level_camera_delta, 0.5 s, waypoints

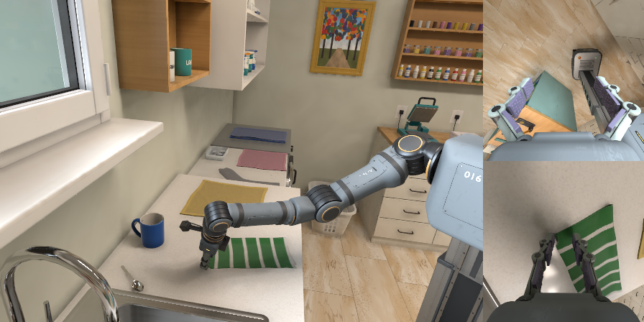R -69 659 787, -14 92 37, 30 -31 90, 34. L 581 333 220, 0 100 0, -59 0 81, 106. Camera 690, 2 38 92, 100 -6 0

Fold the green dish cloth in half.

R497455493 L500500500
